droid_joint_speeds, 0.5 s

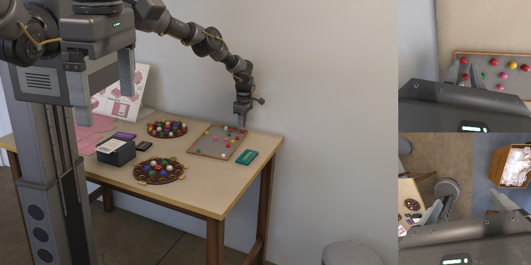R joints -13 138 16 107 -71 43 127, 414 -479 591, 0 0 -100, 0 -100 0, 110. L joints 55 53 -122 29 -33 34 -105, 391 723 44, 0 0 -100, -28 -96 0, 26. Torso joints 912. Base. Camera 687 -928 779, -27 87 -42, 96 30 0

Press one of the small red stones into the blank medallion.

[-0.01, 0.00, 0.00, -0.01, 0.00, 0.00, 0.00, 0.00, -0.08, -0.09, -0.05, -0.19, 0.07, 0.13, 0.05, 0.76, 0.000, 0.000, 0.000, 0.000]
